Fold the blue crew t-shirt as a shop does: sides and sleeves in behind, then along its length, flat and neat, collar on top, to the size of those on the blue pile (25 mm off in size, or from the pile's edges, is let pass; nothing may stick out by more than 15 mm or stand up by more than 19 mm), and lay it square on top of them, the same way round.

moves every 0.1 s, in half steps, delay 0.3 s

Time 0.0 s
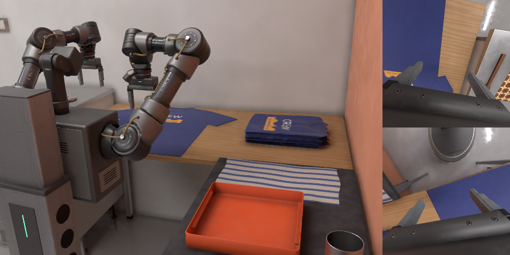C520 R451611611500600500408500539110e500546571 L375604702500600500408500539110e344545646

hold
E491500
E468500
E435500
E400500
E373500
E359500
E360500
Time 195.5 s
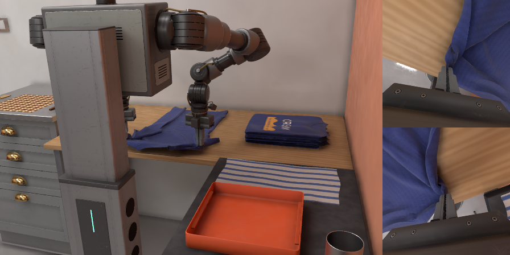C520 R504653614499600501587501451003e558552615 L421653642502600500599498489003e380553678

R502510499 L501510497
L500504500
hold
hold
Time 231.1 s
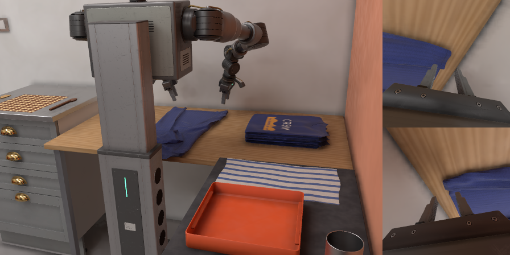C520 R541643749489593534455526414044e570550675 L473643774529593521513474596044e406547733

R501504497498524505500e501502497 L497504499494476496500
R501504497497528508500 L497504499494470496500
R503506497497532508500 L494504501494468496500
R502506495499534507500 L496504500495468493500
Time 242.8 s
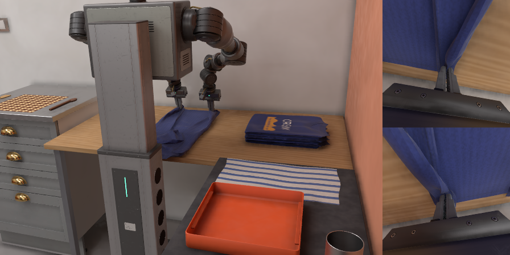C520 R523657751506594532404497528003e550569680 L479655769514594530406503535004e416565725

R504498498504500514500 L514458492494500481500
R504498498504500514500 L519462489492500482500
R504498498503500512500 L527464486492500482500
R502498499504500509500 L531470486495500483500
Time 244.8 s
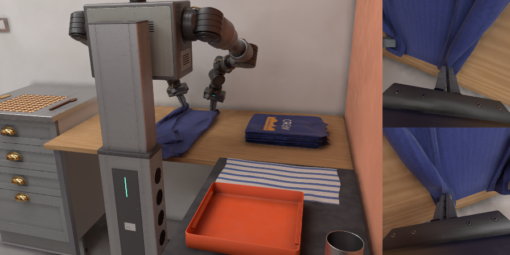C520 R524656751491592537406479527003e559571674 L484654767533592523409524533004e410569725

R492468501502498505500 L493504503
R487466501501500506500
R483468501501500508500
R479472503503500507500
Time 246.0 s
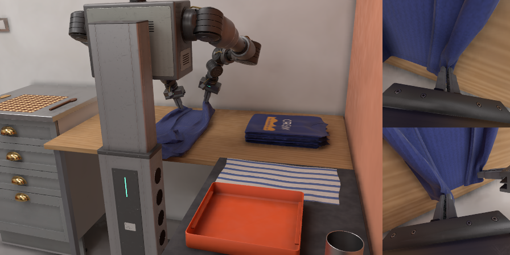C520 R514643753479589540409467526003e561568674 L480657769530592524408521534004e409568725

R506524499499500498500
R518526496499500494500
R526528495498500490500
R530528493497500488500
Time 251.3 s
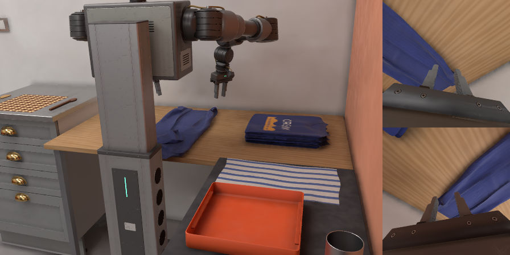C520 R532628715491599511425500433040e580543668 L452629742514599503479500598039e385543734

R500492454495474493500e504478498 L473494459499528507500e494486501
R498492455495472493500e501470502 L473494459499528507500e498484501
R498494455496474495500e501474502 L472494460500526509500e503476501
R496496456496476495500 L474494461501524508500e510472502
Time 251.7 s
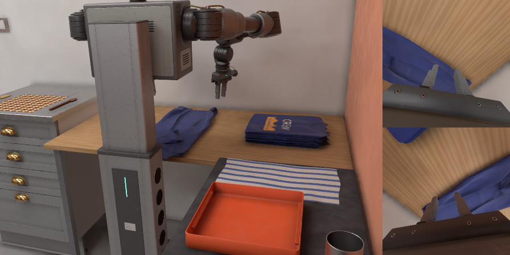C520 R532627706493600506440501420040e582538667 L446626734509600501499499600039e382537735

R498496460496478495500 L480496463501522506500e507480501
R497498464498480495500 L484496468500518504500e505488502
R497498473498484495500e495484504 L484498474500514504500
R497498479498490496500e492480508 L488498481502512504500e503498501
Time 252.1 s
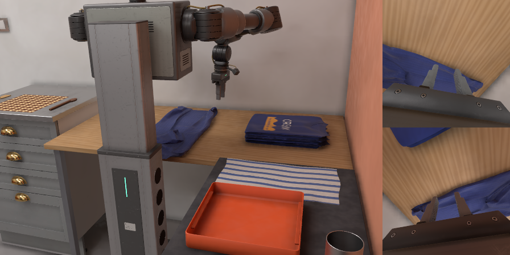C520 R531625696497600502456500410040e582533667 L440625726504600500518500598039e383533735

R498498486499494498500e493482505 L492500486501508502500e505502502
R499500492499496498500 L496500491501504502500e505500502
hold
L500500500
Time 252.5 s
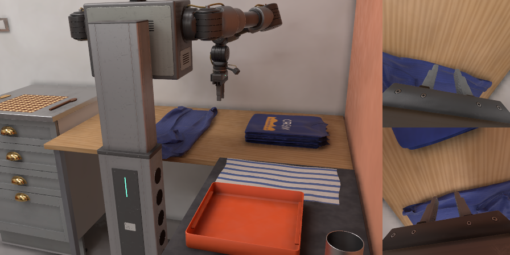C520 R531625690500600501467500405040e581530668 L437625721501600500529500596039e383531735

hold
R499500498
R499500498
R501500502500498500500 L503500501500502500500
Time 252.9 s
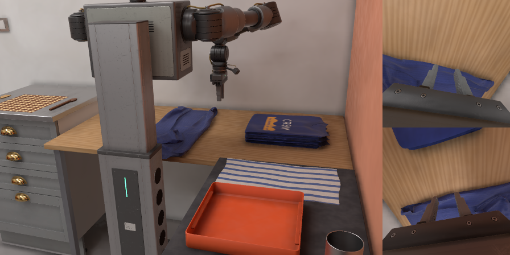C520 R531625689501600500469500405040e580529668 L437625719500600500531500595039e384531735

R501502508500494500500 L510502507500506500500
R501502517502488499500 L516504512503512501500
R501504523503482497500 L522506521503518503500
R502504530505478496500 L528508525505524502500
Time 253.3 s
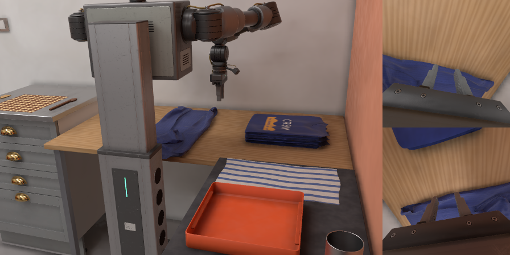C520 R531625689501600500469500405040e580529668 L437625720500600500531500595039e384531735

R504506533505474496500 L533510529505526502500
R503506536507472495500 L535510530506528504500
R502506539507470495500 L536510532506530504500
R502508539507472495500 L535512530508530503500
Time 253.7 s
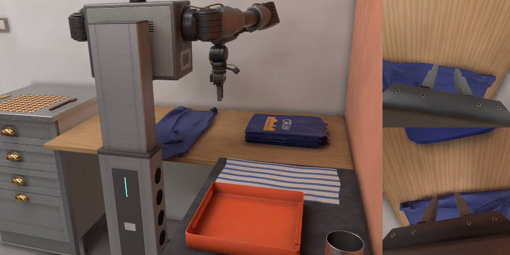C520 R531626694502600502481503402040e579529670 L441626723499600503543498590039e389531735

R502508539506472493500 L536512532508528503500
R502508539506470493500 L536512532508528503500
R503508538505470496500 L536512532505530502500
R503510538505472496500e486498513 L537514530505530502500
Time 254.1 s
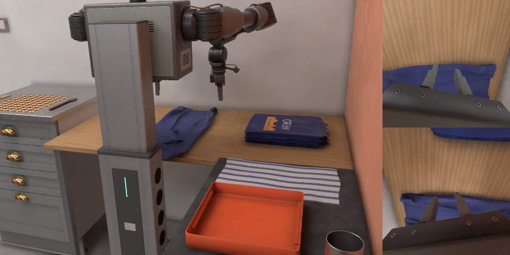C520 R532627702505600507502507400040e576530673 L449628730497600507561496579039e397532735

R503510538507472495500 L538516532508530503500
R502510539507472495500 L536516532508528503500
R501512537507470495500 L535516530507528501500
R501512537506470493500 L538516532505528502500
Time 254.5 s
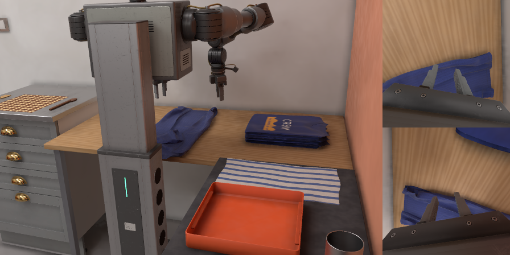C520 R532629710507599511523509403040e573530675 L456631737497599512576495564039e406533734

R503514536504472494500 L538518532506530504500
R501514537505472496500 L536518532508530503500
R502514539507472495500 L538518532507530501500e541504489
R502514539507472495500 L537520530507528501500e538504488
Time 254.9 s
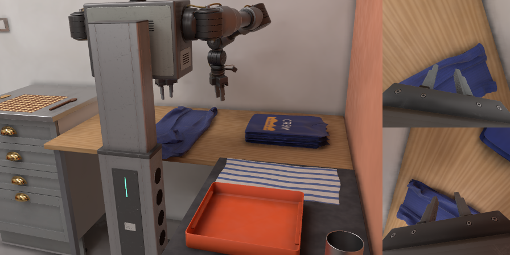C520 R533631718508598517544512411040e570531677 L464635743498599517588494547039e413535732

R501516537507472495500 L537520530508528503500e537512486
R501518537507470495500 L538522532506528504500
R502518539507470495500 L538522532506528504500
R502518539505472496500 L538522532507530501500e527530486
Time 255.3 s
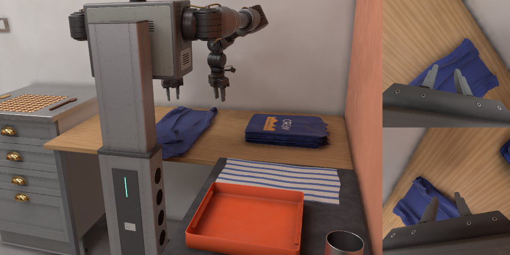C520 R533635727507597523563513424040e567534679 L473640751500597523597494524039e424537729

R501518537505472496500 L538522532507530501500e524538485
R499520538507472495500 L536524532507530501500e523540483
R499520538506470493500 L538524532508530503500e532540477
R500520535507472495500e489522505 L536524528506528504500e530540474
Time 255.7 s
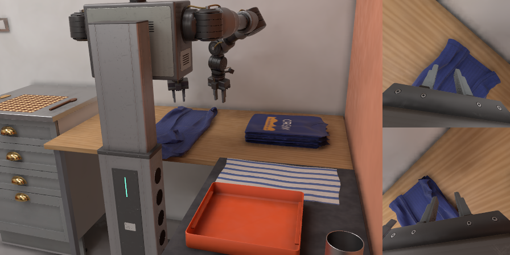C520 R533639734506596527577513437040e565536680 L480644757503597526600496505039e429541726

R501518532505476496500e494526501 L533522525505524502500e531540476
R502514525503480497500 L527518521505520502500e525534476
R498510520503484497500 L520512515504516500500e519526483
R499506512 L511506510503510501500
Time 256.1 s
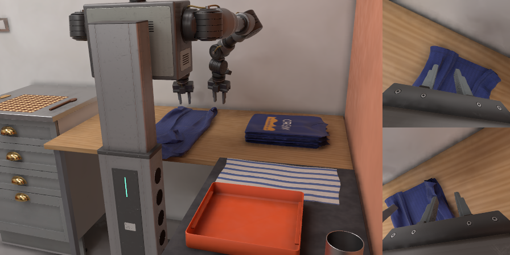C520 R533643742503595532589512455040e562539682 L488649763506595529599498484039e436550722

R500502504502496499500
hold
L502500499
hold
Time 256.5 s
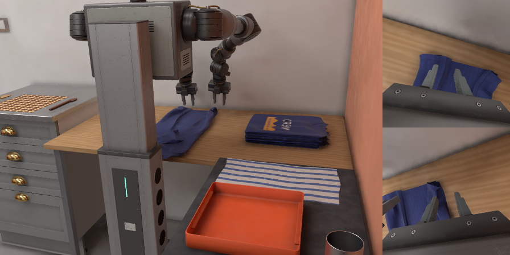C520 R533645746502594533593510466040e560542683 L492652767509595530596500473039e440555718

hold
L503514503
L506528504
L505534502
